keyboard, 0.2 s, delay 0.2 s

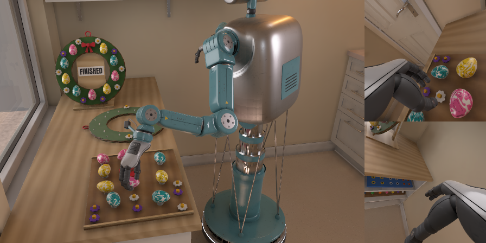R 125 517 1809, 0 100 0, -77 0 64, 96, tips 15 -12 123, 21 106 124, 4 106 125. L -169 638 849, 0 100 1, 37 -1 93, 38, tips 15 -20 124, 24 -73 125, 6 -74 125. Base. Camera 719, 0 44 90, 100 1 0

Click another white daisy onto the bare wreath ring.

-
